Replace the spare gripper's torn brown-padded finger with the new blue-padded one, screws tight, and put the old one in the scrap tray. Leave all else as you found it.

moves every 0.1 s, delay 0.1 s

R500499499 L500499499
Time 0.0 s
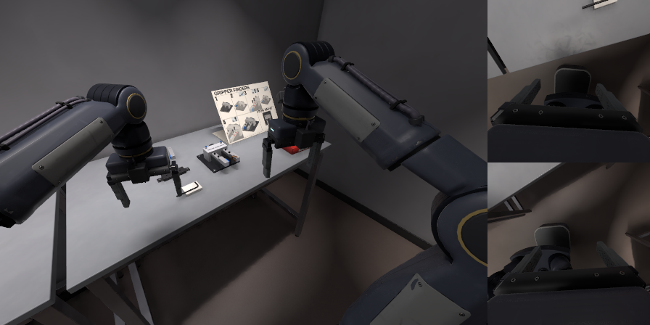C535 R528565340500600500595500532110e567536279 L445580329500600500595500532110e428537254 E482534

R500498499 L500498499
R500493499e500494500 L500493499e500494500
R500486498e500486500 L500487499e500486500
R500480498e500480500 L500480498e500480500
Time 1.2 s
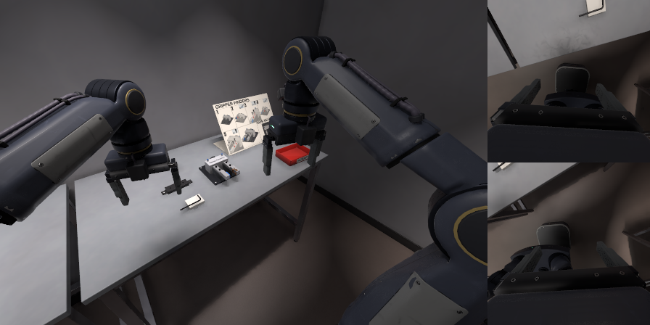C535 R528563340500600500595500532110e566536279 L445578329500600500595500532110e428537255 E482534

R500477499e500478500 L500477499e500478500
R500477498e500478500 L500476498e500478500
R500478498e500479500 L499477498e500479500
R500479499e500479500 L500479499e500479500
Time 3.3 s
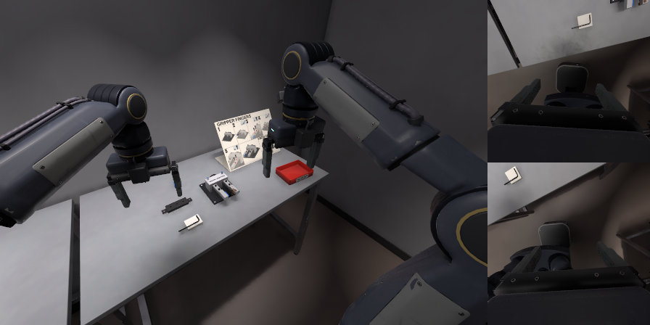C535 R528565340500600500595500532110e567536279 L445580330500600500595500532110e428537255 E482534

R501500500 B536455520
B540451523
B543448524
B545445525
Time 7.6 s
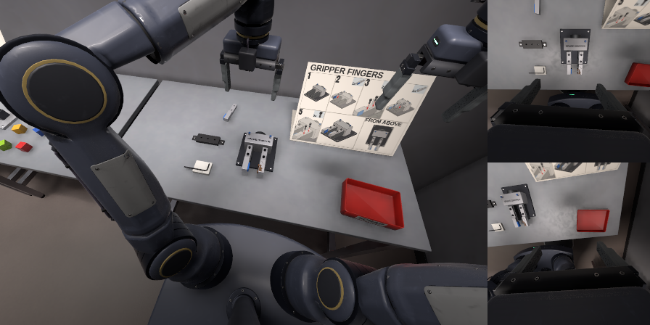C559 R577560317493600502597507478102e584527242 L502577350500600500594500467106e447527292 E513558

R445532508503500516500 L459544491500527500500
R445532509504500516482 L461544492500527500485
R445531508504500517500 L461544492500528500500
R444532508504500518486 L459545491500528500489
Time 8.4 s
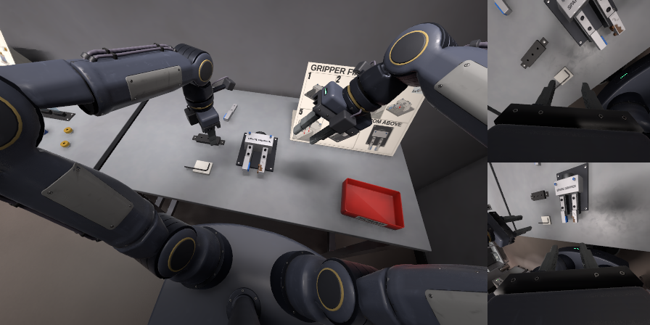C559 R531587325448585510583553483036e585528246 L469615343500600499542499409047e432527280 E513558

R455525506504500514500 L461543491501529500500
R464520505503500511497 L463540491500529500495
R476512503502500508500 L471532493500526500500
R485508501502500505500 L477525495500521500500
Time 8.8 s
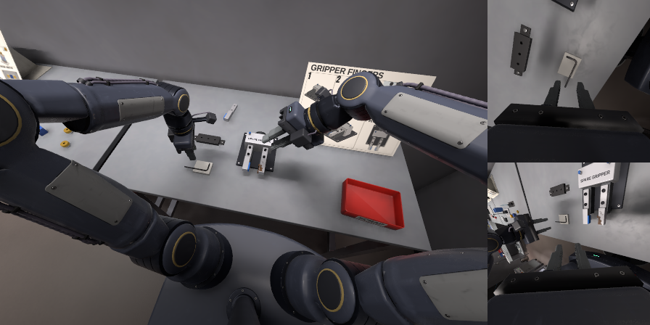C559 R514598328434574513572568485025e585528254 L453633340500600499502499400032e431528281 E513558

R493504500502500503500 L485516496501515500500
R496501499 L490509497501510501500
R499500499 L495504498500505501500
L498502499500502500500
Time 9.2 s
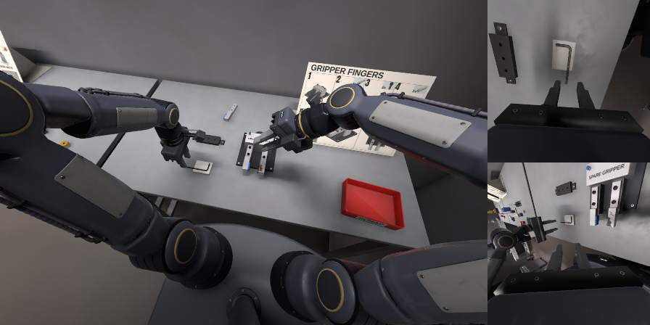C559 R511599328431571514569571486025e586529255 L447640339500600500481500402032e431528283 E513558

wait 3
R500499499
hold
R500498498 L501498498
hold
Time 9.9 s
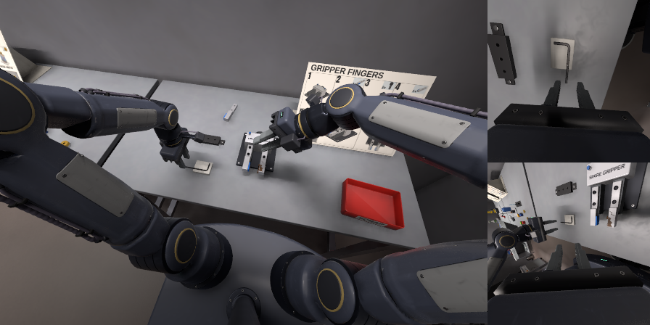C559 R511599328431571514569571486025e586529255 L447640339500600500480500402032e431528283 E513558

hold
hold
hold
L501509499500500500493
L502519500500500500487
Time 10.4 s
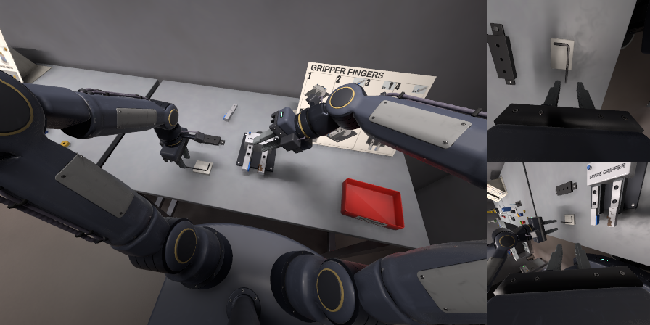C559 R511599328431571514569571486025e586529255 L447640338500600500480500402032e431528283 E513558

L502525501
L502525501500500500493
L502520500
L501512499
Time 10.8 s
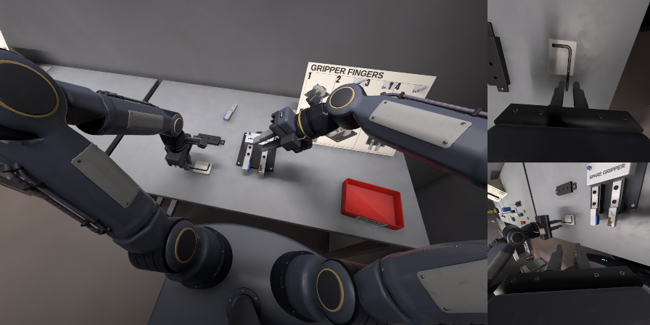C559 R511599328431571514569571486025e586529255 L448651339500600499480499402017e432531293 E513558

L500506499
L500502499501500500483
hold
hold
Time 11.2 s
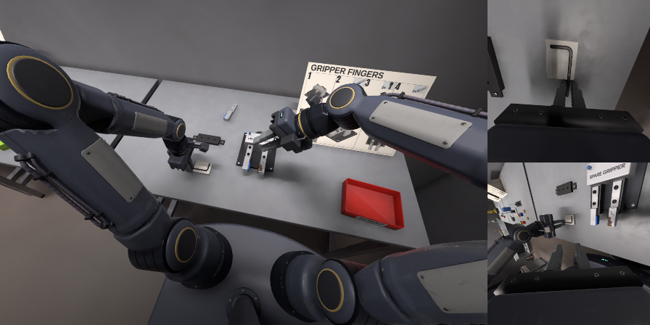C559 R511599328431571514569571486025e586529255 L448653339500600500481500402005e433532295 E513558

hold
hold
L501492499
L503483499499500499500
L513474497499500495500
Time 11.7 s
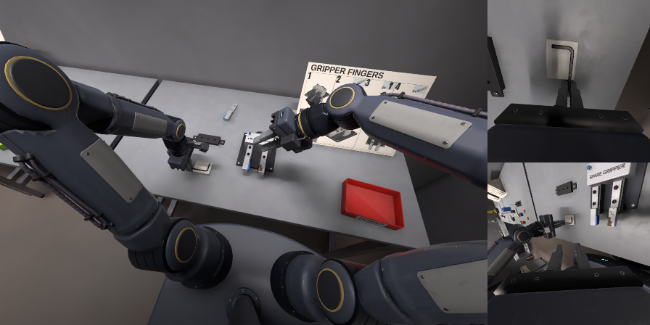C559 R511599328431571514569571486025e586529255 L448652339500600500481500402005e432531294 E513558

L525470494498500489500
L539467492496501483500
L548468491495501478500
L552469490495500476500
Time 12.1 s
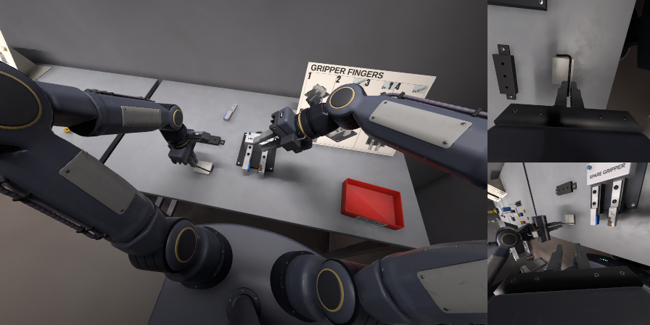C559 R511599328431571514569571486025e586529255 L460639337518598496480500402000e430529283 E513558

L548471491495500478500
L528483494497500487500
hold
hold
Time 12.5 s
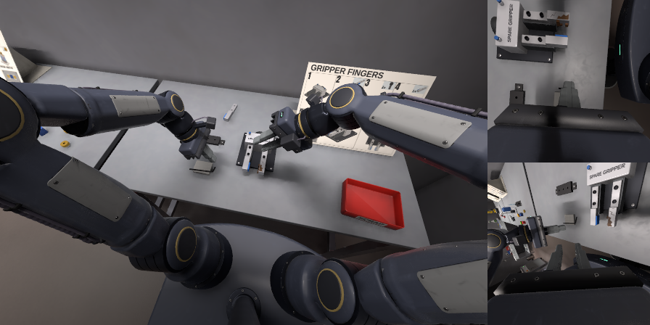C559 R511599328431571514569571486025e585529255 L475630335541591492480500402000e430528281 E513558

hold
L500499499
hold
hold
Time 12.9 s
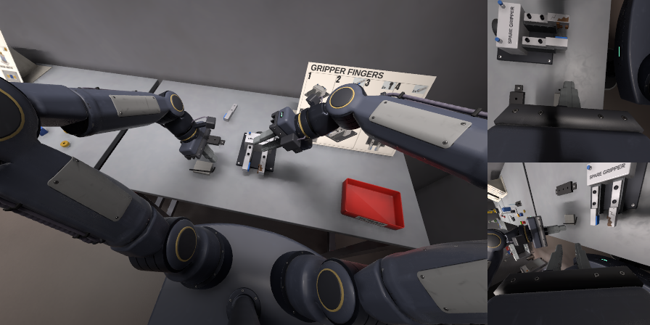C559 R511599328431571514569571486025e586529255 L475630335541591491480500402000e430528281 E513558

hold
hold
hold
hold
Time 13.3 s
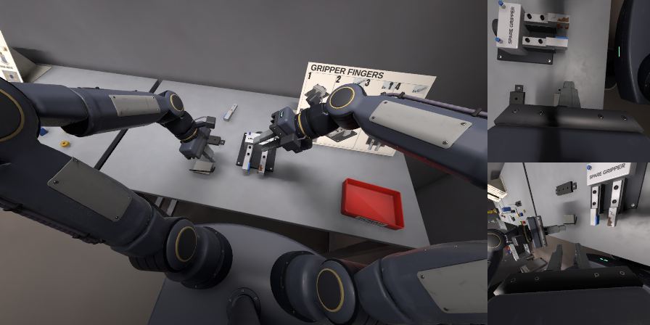C559 R511599328431571514569571486025e586529255 L476630335541591491480500402000e430528281 E513558

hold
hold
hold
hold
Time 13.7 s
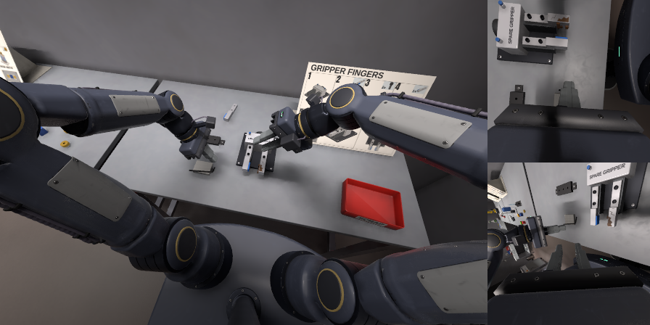C559 R511599328431571514569571486025e586529255 L475630335541591491480500402000e430528281 E513558

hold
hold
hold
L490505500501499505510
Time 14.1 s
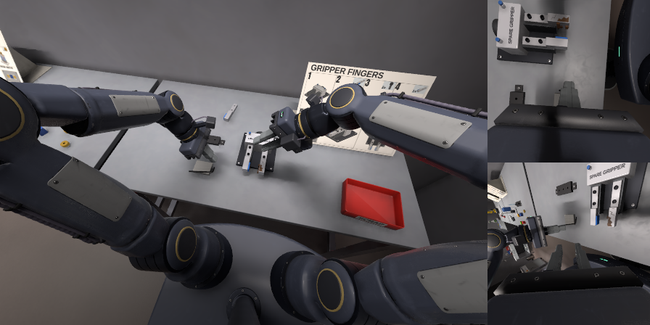C559 R511599328431571514569571486025e586529255 L475630335541591491480500402000e430528281 E513558

L478512502502498511519
L465518503503498517500
L457523504504497522527
L459521504504497521500
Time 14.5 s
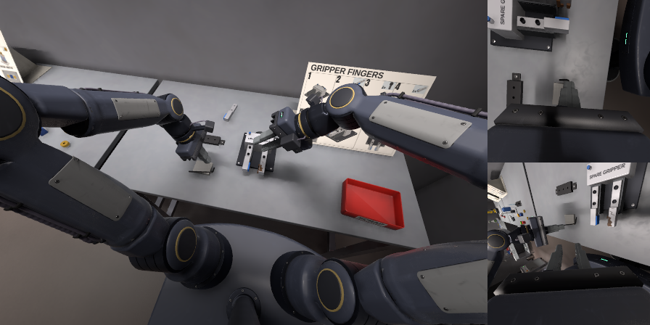C559 R511599328431571514569571486025e586529255 L465636336525597495483499402005e430529282 E513558

L466517504504497517518
L476511502503498512500
L486506501502499508500
L492503500
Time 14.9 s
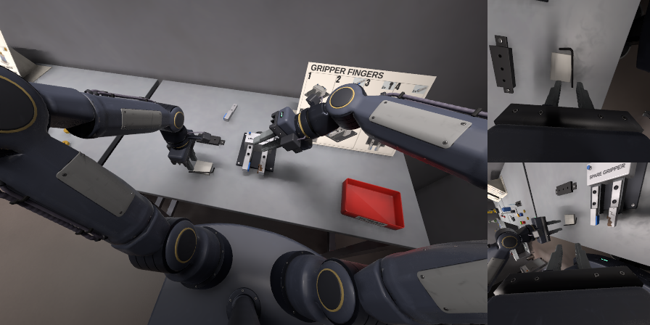C559 R511599328431571514569571486025e586529255 L452642337503600500486500401030e431529285 E513558

L497501499500500502500
hold
hold
hold
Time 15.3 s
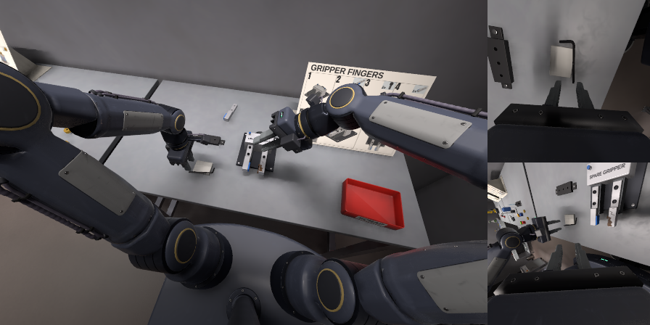C559 R511599328431571514569571486025e586529255 L451643337500600500486500401030e431529285 E513558

hold
hold
hold
hold
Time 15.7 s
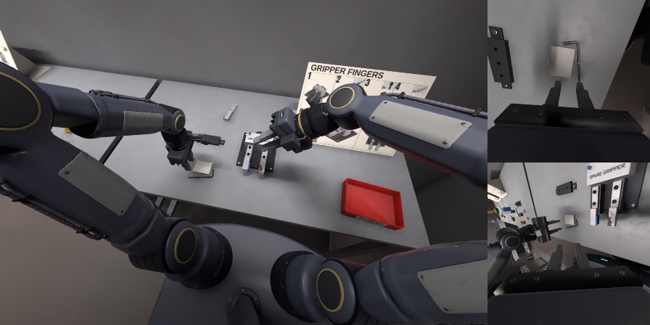C559 R511599328431571514569571486025e586529255 L451643337500600500486500401030e431529285 E513558

L500508497500498500495
L499516495500496500489
L500520493500495500500
L500520493500494501487
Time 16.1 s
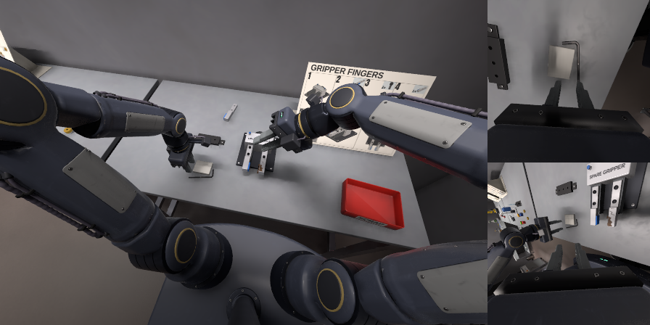C559 R511599328431571514569571486025e586529255 L451647336500600500490500400028e432530289 E513558

L500516494500495501500
L500510497
L500505497
L500506497500499500483
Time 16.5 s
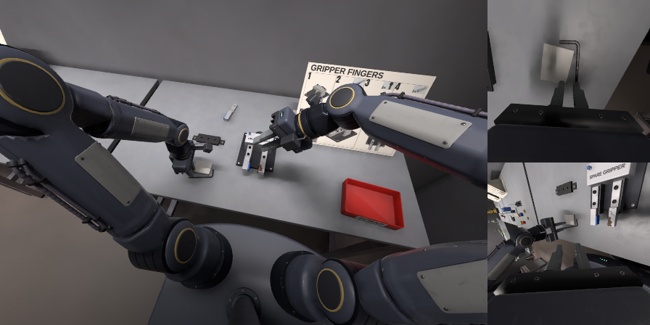C559 R511599328431571514569571486025e585529255 L450652335499600500495500400017e432531292 E513558

hold
L500506492
hold
L500505494
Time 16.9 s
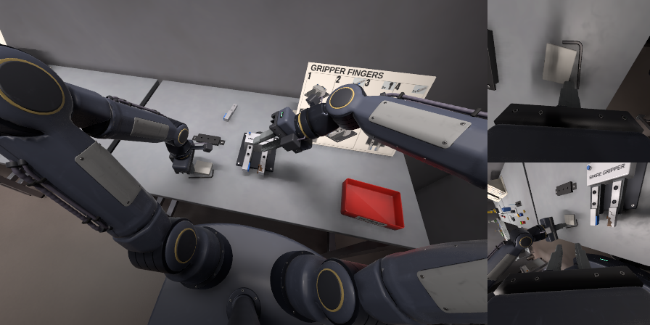C559 R511599328431571514569571486025e585529255 L451652336500600502497502400000e432531292 E513558

L500499494
L502490494498501499500
L512477496498502494500
L524468497498502489500
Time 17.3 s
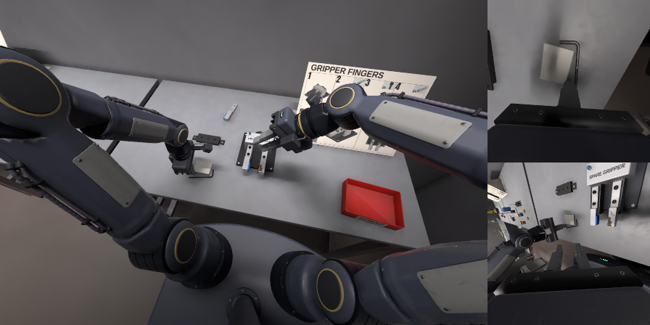C559 R511599328431571514569571486025e586529255 L451651334500600500496500400000e432530290 E513558

L536467496498503483500
L545467496497504478500
L550467496497505476500
L550467496497505476500
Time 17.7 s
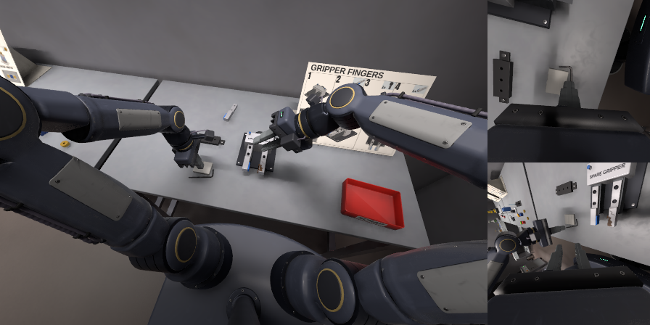C559 R511599328431571514569571486025e586529255 L467636333527596496491498400000e430528280 E513558

L551466495497505475500
L548467495497505475500
L542471495497504478500
L533477496498503483500
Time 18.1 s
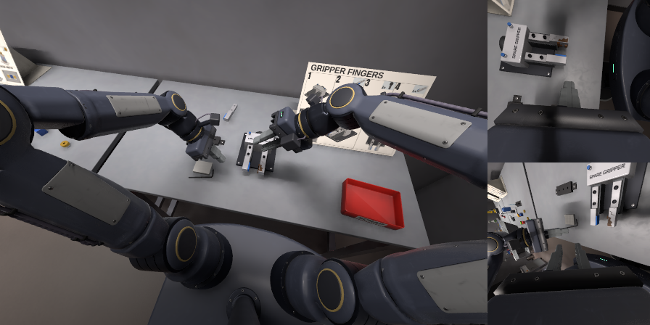C559 R511599328431571514569571486025e585529255 L488623332557581489483499401000e430528280 E513558

L523483497499502488500
L514489498499501492500
L508494498
L504498499499500498500
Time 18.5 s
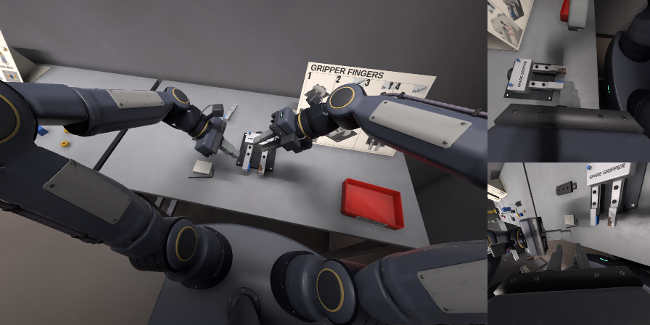C559 R511599328431571514569571486025e585529255 L496617331568572486481500402000e430528281 E513558

L501499499
hold
hold
hold
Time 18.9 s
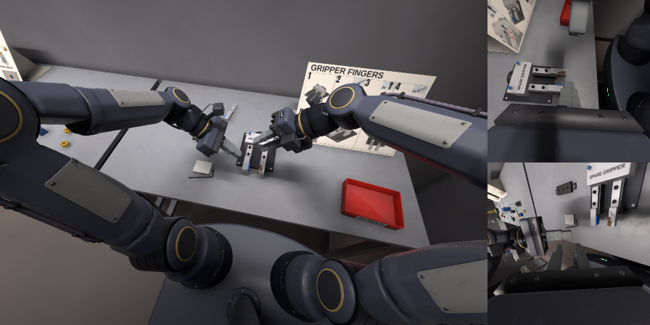C559 R511599328431571514569571486025e585529255 L497616331569571486481499402000e430529282 E513558

L487507499501499507510
L472516499502497515517
L456526498503494524500
L444533498504492530528
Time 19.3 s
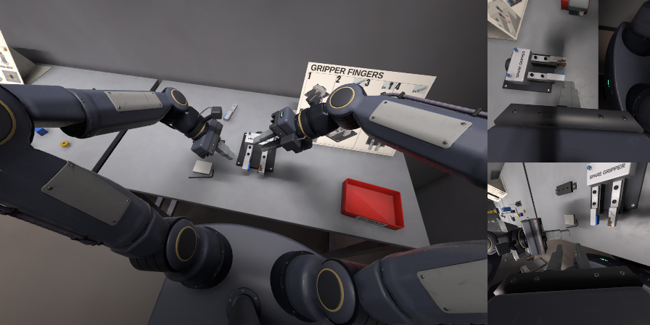C559 R511599328431571514569571486025e585529255 L489621331559580489484498401000e430528280 E513558

L438536499504492533500
L440535499503492532500
L449533499503494528500
L462527500503495521500
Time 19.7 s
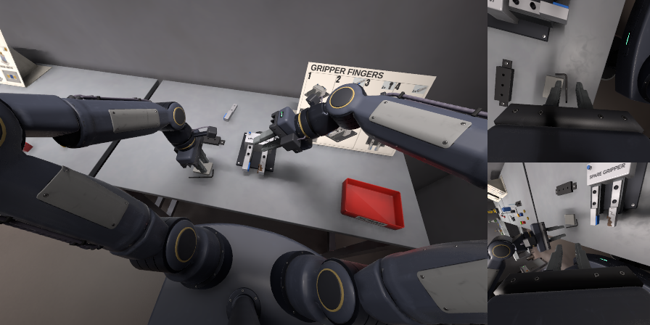C559 R511599328431571514569571486025e586529255 L462637330515599498497498400028e430528278 E513558

L475520499502497514500
L485513498501498508500
L492507499501499505500
L497503499
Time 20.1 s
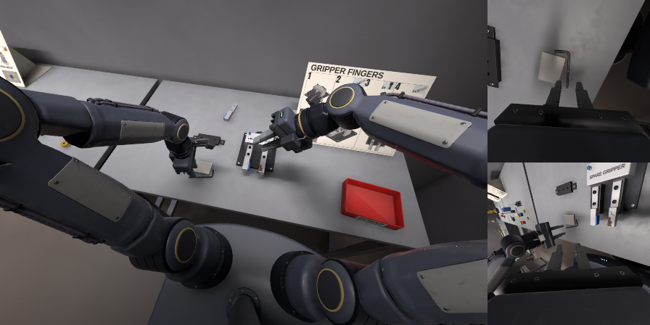C559 R511599328431571514569571486025e586529255 L455644330501600500501500400028e430528281 E513558

hold
hold
hold
L500499499500500500486
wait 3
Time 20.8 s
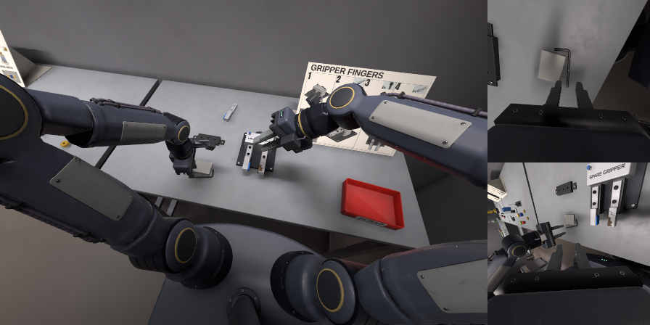C559 R511599328431571514569571486025e586529255 L455644330500600500501500400023e430528282 E513558

hold
hold
L499503499
L497510499500499500500
L495516498500498500500
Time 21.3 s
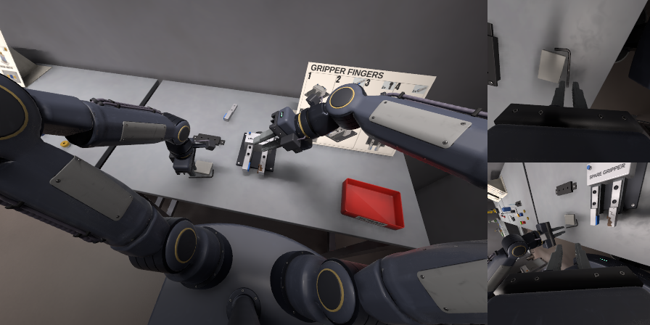C559 R511599328431571514569571486025e586529255 L454645330500600500501500400014e431529284 E513558

L495521498
L496520499500499500500
L499515499
L500510499
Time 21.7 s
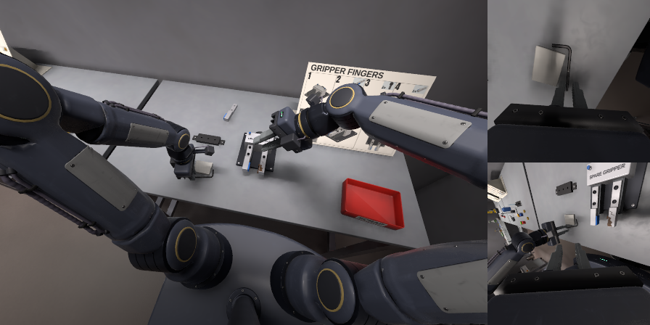C559 R511599328431571514569571486025e586529255 L452653330500600500503500400014e431531291 E513558

L500506499
L500503499
L500502499
hold
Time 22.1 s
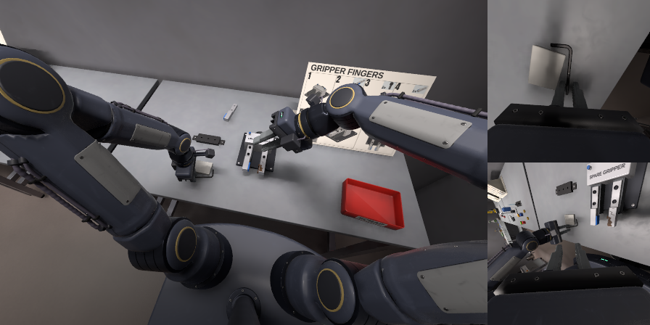C559 R511599328431571514569571486025e586529255 L452656330500600500503500400014e432531293 E513558

hold
L500501499500500500486
hold
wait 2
L500500500500500500503
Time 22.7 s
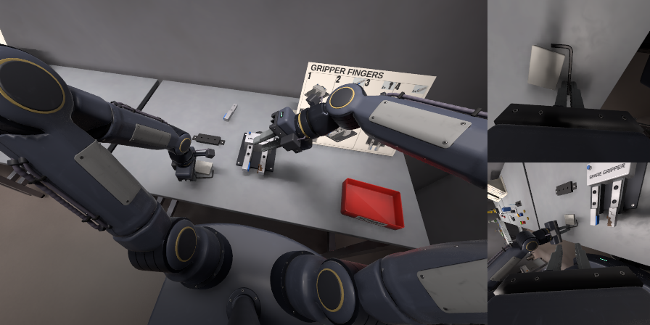C559 R511599328431571514569571486025e585529255 L452656330500600499503499400005e432531293 E513558

hold
hold
hold
hold
L500499499501500500492
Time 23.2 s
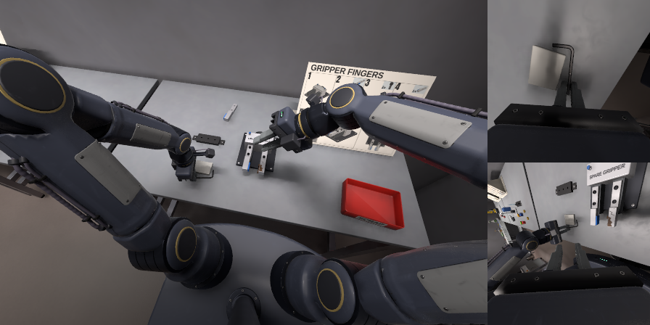C559 R511599328431571514569571486025e586529255 L452656330500600500503500400008e432531293 E513558

hold
L500499499500500500500
hold
hold
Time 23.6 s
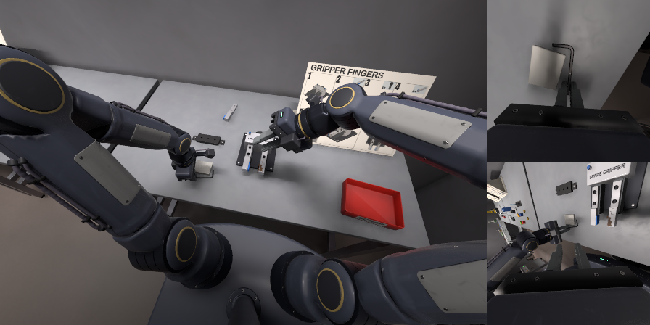C559 R511599328431571514569571486025e586529255 L452656330500600500503500400005e432531293 E513558

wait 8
L500496499
L500490498
L503482499500500499500
L507477499500501497500
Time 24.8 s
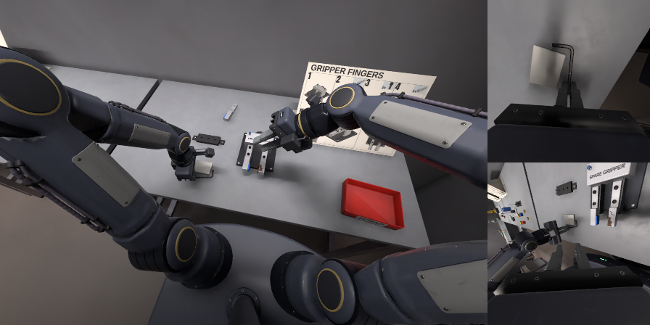C559 R511599328431571514569571486025e586529255 L452653330500600500503500400005e431530289 E513558

L515473500499502492500
L525471500499503487500
L534470500498505482500
L541469499498506479500
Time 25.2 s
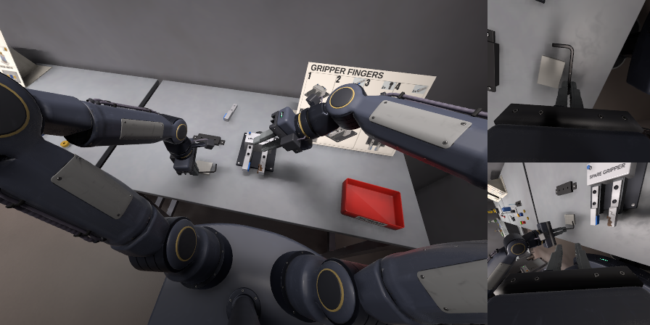C559 R511599328431571514569571486025e586529255 L459643330510599499500499400005e430529282 E513558

L543469500498506478500
L543469500498506477500
L544468499498506476500
L542468499498506477500
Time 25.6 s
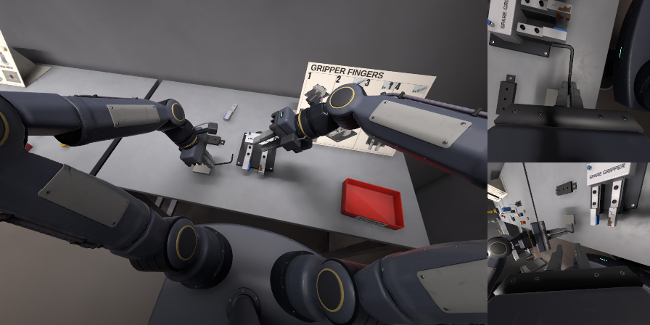C559 R511599328431571514569571486025e586529255 L476630331540591494490498400005e429528277 E513558

L538471500498505480500
L532476500498504483500
L522483499499503488500
L514488498500502492500
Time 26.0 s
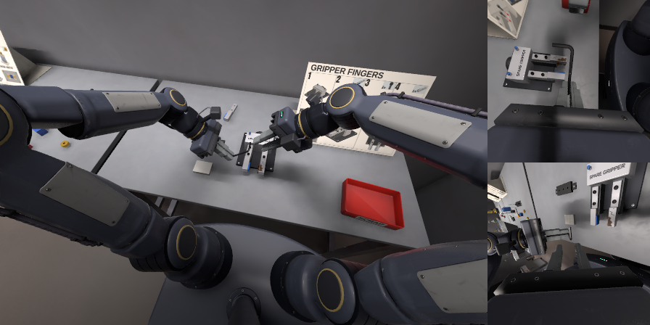C559 R511599328431571514569571486025e585529255 L493618331565575488482499402005e429528280 E513558

L508493498500501495500
L503497499
hold
L500499499
